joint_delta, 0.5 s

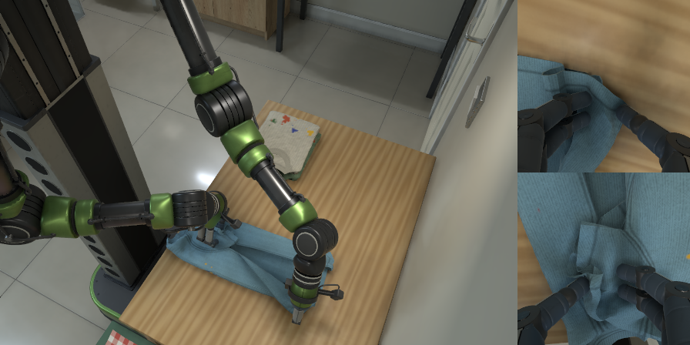R joints -33 -19 106 35 -67 116, 299 -10 806, 0 0 -100, -3 -100 0, 27, tips 0 -23 145, 12 21 147, -12 21 147. L joints -27 30 47 35 -58 113, 575 -86 800, -1 5 -100, 17 -98 -5, 25, tips 0 21 145, 12 -21 146, -12 -20 147. Torso joints 706. Base. Camera 642 -437 1805, -26 53 -81, 90 44 -1

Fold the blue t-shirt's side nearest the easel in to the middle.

R501497530494477516501t500500500i500500499m500500500 L501489544490472521500t500501500i500500500m500500500 T483 B500500500
